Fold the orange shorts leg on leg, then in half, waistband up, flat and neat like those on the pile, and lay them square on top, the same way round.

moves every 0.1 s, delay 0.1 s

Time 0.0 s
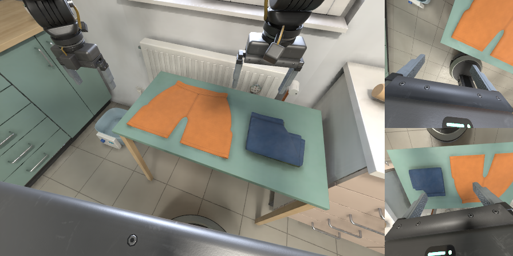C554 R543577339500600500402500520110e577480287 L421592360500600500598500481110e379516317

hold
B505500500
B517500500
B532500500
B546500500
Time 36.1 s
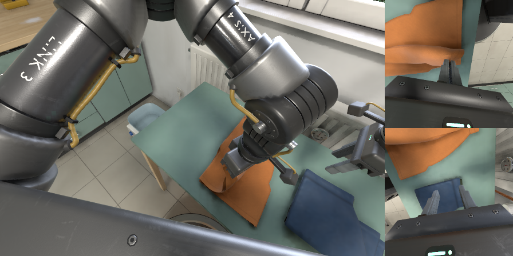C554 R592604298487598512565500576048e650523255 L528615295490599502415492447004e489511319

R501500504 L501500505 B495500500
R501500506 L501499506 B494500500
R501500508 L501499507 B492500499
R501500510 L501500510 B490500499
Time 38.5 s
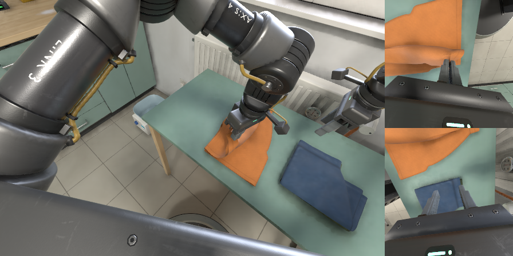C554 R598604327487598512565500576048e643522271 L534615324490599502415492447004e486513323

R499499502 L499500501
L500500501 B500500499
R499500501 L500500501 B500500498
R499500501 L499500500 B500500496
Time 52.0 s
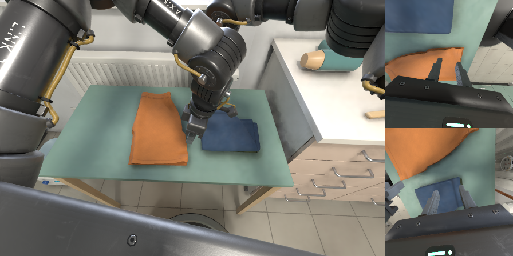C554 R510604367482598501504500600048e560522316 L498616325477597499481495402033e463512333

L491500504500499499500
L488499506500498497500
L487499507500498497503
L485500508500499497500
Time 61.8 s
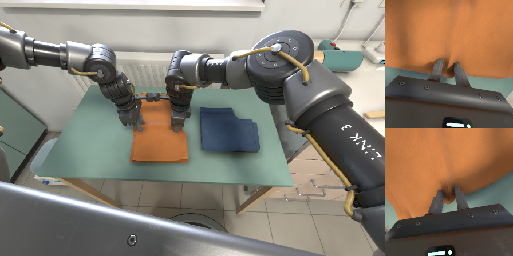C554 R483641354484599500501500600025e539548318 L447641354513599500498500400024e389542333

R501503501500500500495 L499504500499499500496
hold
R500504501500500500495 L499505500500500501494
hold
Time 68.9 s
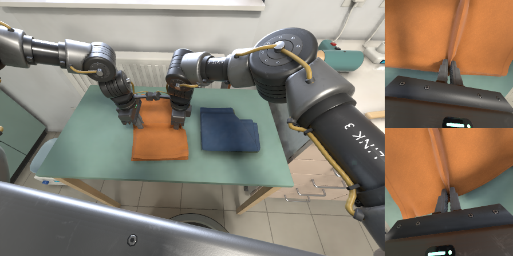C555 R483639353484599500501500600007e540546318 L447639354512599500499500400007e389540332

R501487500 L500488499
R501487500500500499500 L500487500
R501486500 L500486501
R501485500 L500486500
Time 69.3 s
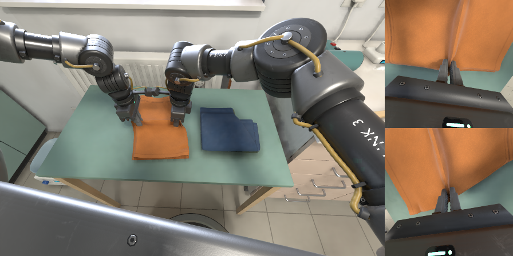C555 R483635354484599500501500600007e541543318 L447634354512599500499500400007e388538332

R501485500 L500485500
R501484500 L500484500
R501483500 L500484500
R501483500 L501483500
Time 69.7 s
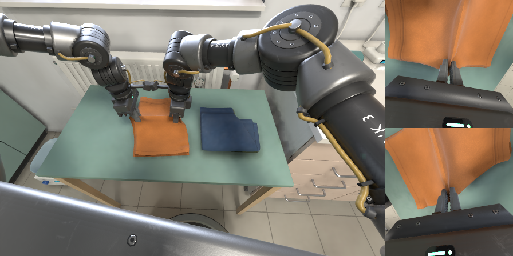C554 R483627354484599500501500600007e541537317 L447627354512599500499500400007e387534330

R501483500 L500483500
R501482500 L500482500e502486497
R501482500 L500482500
R502482500 L501482500
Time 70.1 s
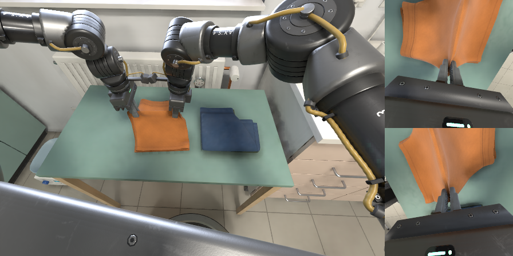C555 R483621354484599501501500600007e542533316 L447621354512599500499500400007e387530329

R502482500 L501482500
R501481500 L500482500
R501481500 L500482500
R501482500 L500481500
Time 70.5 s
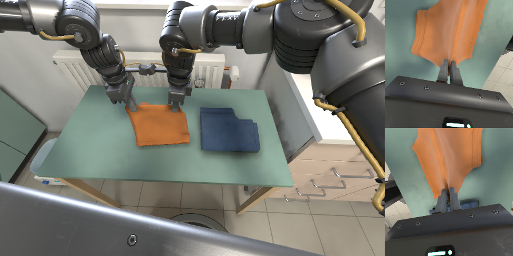C555 R483612354484599501501500600007e542527315 L447612354512599500499500400007e387525327

R501482500 L500482500
R501482500 L500482500
R501482500 L500483500
R501483500 L500483500
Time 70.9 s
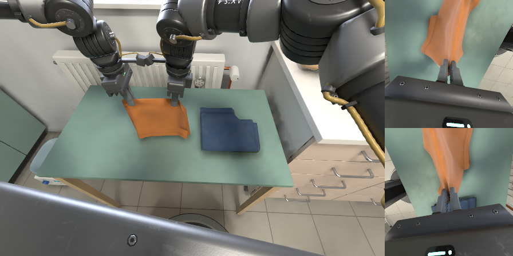C554 R484605354484599501501500600007e542523314 L448606354512599500499500400007e387522326

R501483500 L501483500499500500500
R501484500 L501483500
R501484500 L500484500e503488496
R501485500 L500485500
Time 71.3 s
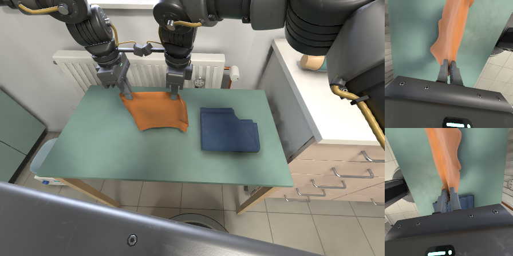C554 R484598354484599500501500600007e542519312 L448598355513599499499499400007e387518325

R501485500 L500485500
R501486500500500499500 L500486500
R501487500 L500487500e504487495
R501488500 L500488500e505485495
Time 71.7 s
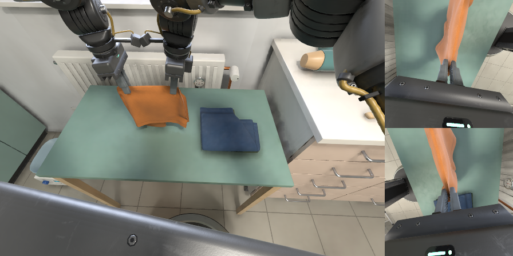C554 R484592354485599501501500600007e541515310 L448592355513599499499499400007e387514323

R502489500 L501489500e504487495
R502490500 L501490500
R501492500 L500492500
R500494500 L499494500
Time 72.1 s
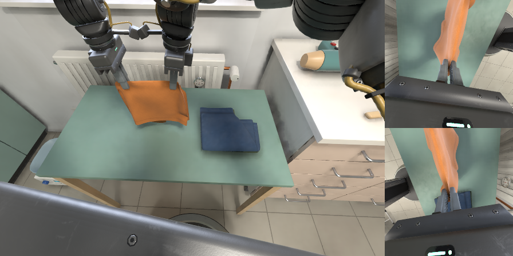C554 R484587354485599501501500600007e540512309 L448588355513599499499499400007e389509321

hold
hold
hold
L500500500
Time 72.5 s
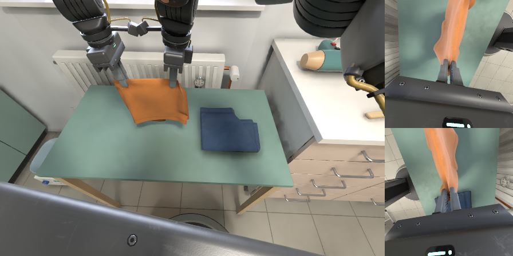C554 R484586354485599501501500600007e540511308 L448586355513599499499499400007e389508321

hold
hold
hold
hold
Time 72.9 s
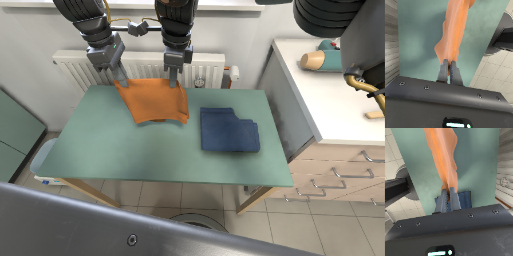C554 R484586354485599501501500600007e540511308 L448586355513599499499499400007e389508321

hold
hold
hold
R504499499501501500500 L503499500501500501500
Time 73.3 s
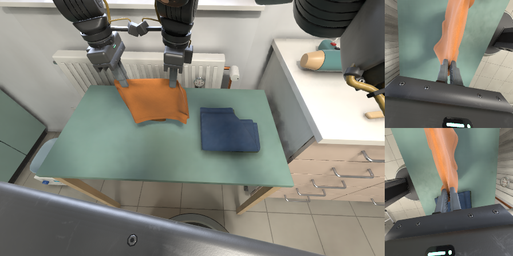C554 R484586354485599501501500600007e540512308 L448586355513599499499499400007e389508321

R506498499502501501500 L507498500503500501500
R509498499503500501500 L510497499504500501500
R510497500503500500500 L511497499503499500500
R511497500503500499500 L511497500503500500500
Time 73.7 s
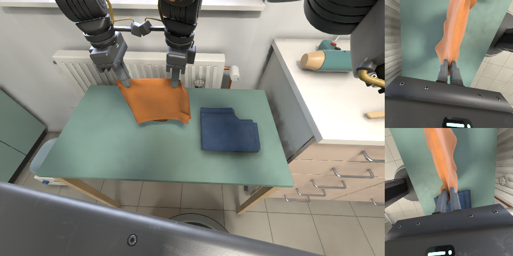C555 R486586354484599503502497600007e544511309 L450586355512599502499502400007e390507321

R511497500504500500500 L510498500504500500500
R512497499504500500500 L511497500504500500500
R514497499504500500500 L513497500504500500500
R514497500504500500500 L514497500504500500500
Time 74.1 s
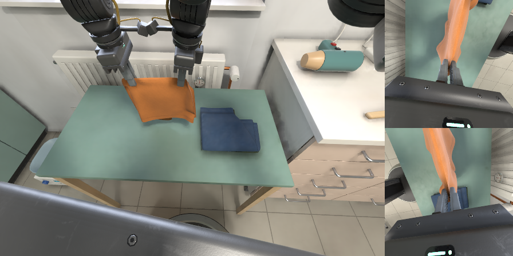C555 R492585354485598509502491600007e553508309 L456585355512599508499508400007e393506322

R514498500504500500500 L514498500505500500500
R515498500505500499500 L515498500505500500500
R516498500505500499500 L516498500505500500500
R517498500505500500500 L516497500505500500500e512493502
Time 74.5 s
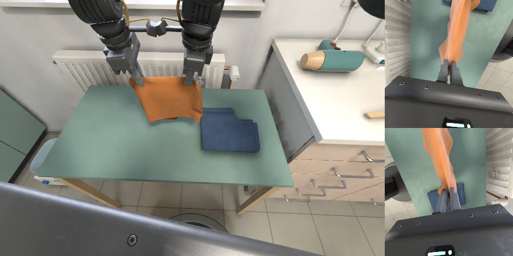C555 R497584354485598515502485599007e559507309 L461584355512598514499514401007e397505323

R517499500505500500500 L516498500506500500500e512493502
R518499500506500500500 L517499500506500499500e513494502
R518499500506500499500 L518499500506500499500
R518498501506500499500 L518499501506500500500
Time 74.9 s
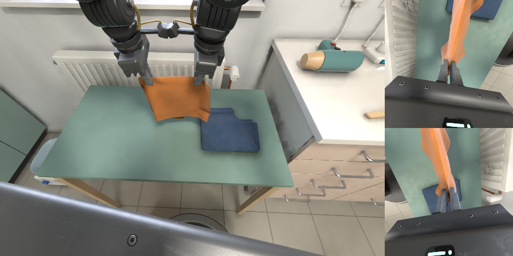C554 R504584355485596523502477597007e568505309 L468584355513597522499522402007e402502324

R519498501506500500500 L519499501507500500500
R520499501506500500500 L519499501507500500500
R520500500506500500500 L520499500507500500500
R520499500507500499500 L520499500506500500500
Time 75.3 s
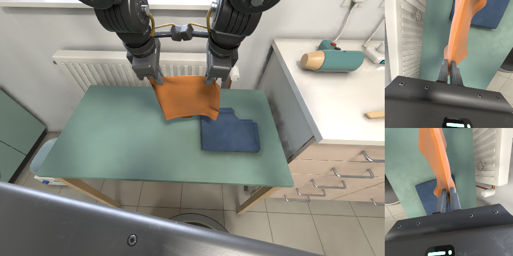C555 R512583355485594531502468595007e576504307 L476583356513594531499531405007e410500326

R520499500507500499500 L519499501506500500500
R520500501507500499500 L519499501507500499500
R520500501506500500500 L519500501507500499500
R520500501506500500500 L519501501507500500500
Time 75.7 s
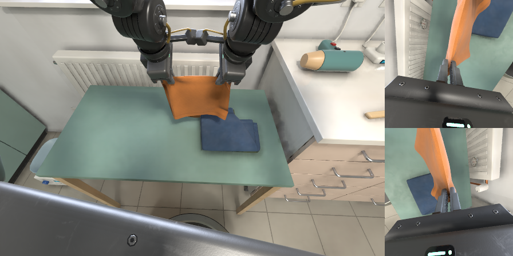C554 R520583355486590541501459591007e585504305 L485583356513591539499540408007e419499328

R520501501507500500500 L519501501507500500500
R519502500507500499500 L519501500507500500500e526495500
R519501500506500499500 L519501500507500500500e527495499
R518501501506500500500 L518501500506500500500e526497499
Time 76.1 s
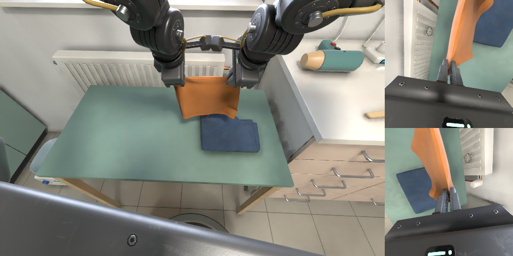C555 R528584356486586549501451587007e593504303 L493584356513587548500548412007e429498329

R518502501506500500500 L518502500506500500500e525499500
R518502500506500500500 L517502501506500500500e525499499
R517501500506500500500 L517502501506500500500
R517502500505500499500 L516501500506500500500
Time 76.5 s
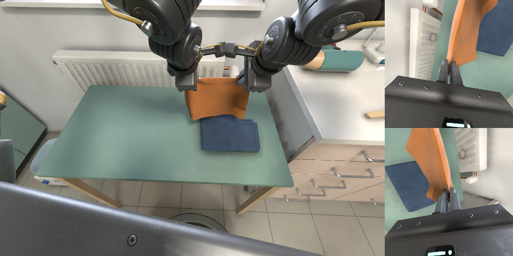C555 R537584356486581557501442582007e602506300 L501585357514582556500557418007e443497328

R516502500505501499500 L516502500505500500500
R516502500505501500500 L515502500505500499500
R515503500504500500500 L514502500505500499500e523496493
R514503500504500500500 L514502500504500500500e525493490
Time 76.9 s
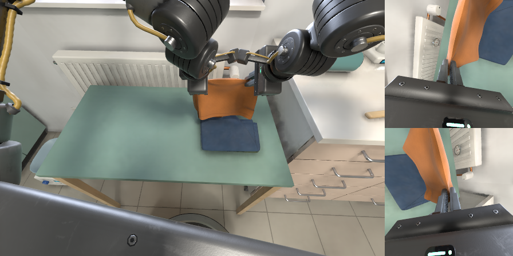C554 R543585356487577562501437578007e607508299 L507585357514578561500562421007e450497328

R514502500504500500500 L514502500504500500500e524494490
R513502500504500499500 L513502500504500500500e521499493
R512502500504500499500 L511502500504500500500e518502495
R511502500503500500500 L510502500503500500500e516503496
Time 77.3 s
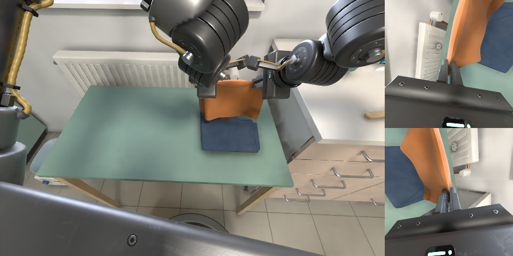C554 R549587356487574566501433574007e612511297 L513587357514574566500566425007e459496324

R511502500503500500500 L510502499503500500500
R510502500503500500500 L510502499503500500500
R508502500 L508502500
R504501500501500500500 L504501500501500500500
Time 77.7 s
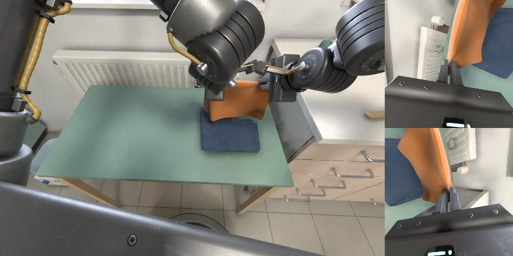C554 R554588357487571570500430571007e617513295 L518588357514571569500569428007e466497323

R501500500 L501500500501500500500
hold
hold
hold
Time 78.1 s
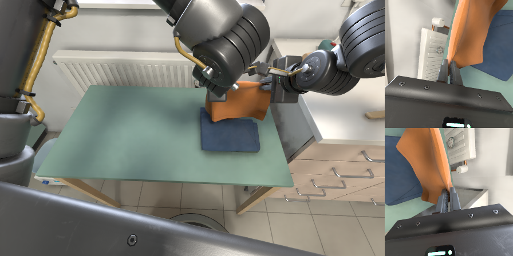C554 R555588356487570570500429571007e619514294 L519588357514570570500570429007e468498322

hold
L499500500
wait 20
R500499503 L500498503
R501498507 L500498507
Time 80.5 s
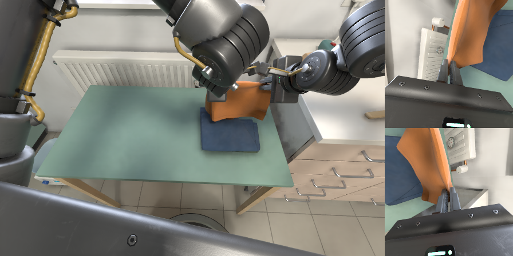C554 R555588357487570570500429571007e619514294 L519588357514570570500570429007e467498323

R500497509 L500498509
R500497509 L500498509
R500498509 L500497510
R501498510 L500497510
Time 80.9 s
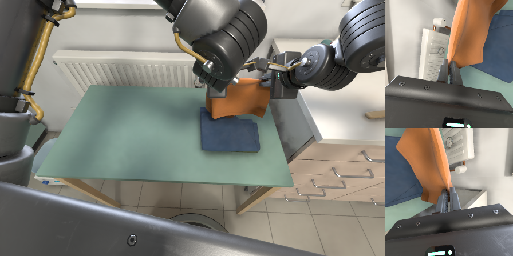C555 R555587360487570570500429571007e619515294 L519587360514571569500570429007e466498324

R500498511 L500498511
R500498512 L500499512
R500499513 L500499513
R501500514 L500499513
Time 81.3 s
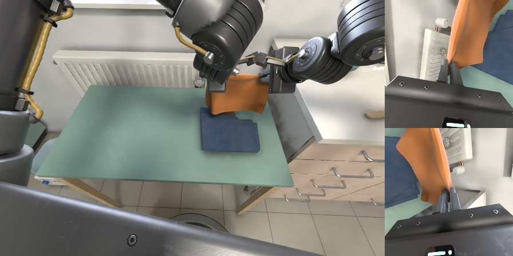C554 R555587365487570570501429571007e618516296 L519587366514570570500570429007e463500326

R501500514e497501503 L500500514
R501500515 L500501515
R500501514 L500501515
R500502514 L500502514
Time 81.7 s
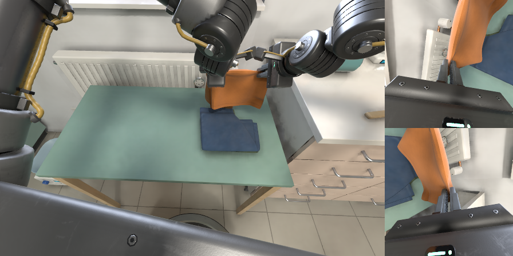C554 R555587371487570570500429571007e617517297 L520587371514571569500570429007e461502328

R501503513 L500503513e499504503
R501504513 L500504513e499504503
R501506512 L500506512
R500508510 L500508511
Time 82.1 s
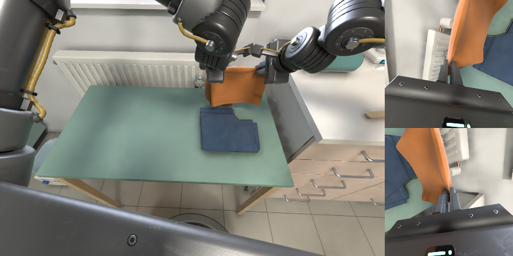C554 R556588377487570570500429571007e616520299 L520588377514571569500570429007e460504329

R500510507 L500510507
R500510503 L500510503
R501511500 L500511500
R501512499 L500512499
